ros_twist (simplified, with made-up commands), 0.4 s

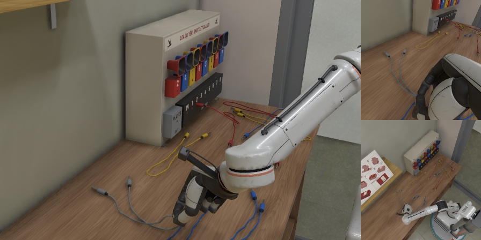R 547 422 76, 44 17 -88, 35 -94 -1, 0, tips 25 57 155, 26 74 158, 9 63 92, -14 60 82, -31 58 74. Base. Camera 173 1243 684, 39 -84 -37, -90 -43 4

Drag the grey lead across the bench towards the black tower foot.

twist: {linear: {x: -0.101, y: -0.106, z: -0.118}, angular: {x: 0.00, y: 0.00, z: -0.15}}
gripper: {position: 0.000}
thumb: {thumb_x: 0.000, thumb_y: -0.002, thumb_z: 0.000}
index: {index_x: 0.000, index_y: 0.000, index_z: 0.000}
middle: {middle_x: 0.000, middle_y: -0.001, middle_z: 0.003}
ring: {ring_x: 0.000, ring_y: 0.000, ring_z: 0.000}
little: {little_x: 0.000, little_y: 0.000, little_z: 0.000}
cmd_vel: {linear: {x: 0.000, y: 0.000}, angular: {z: 0.000}}
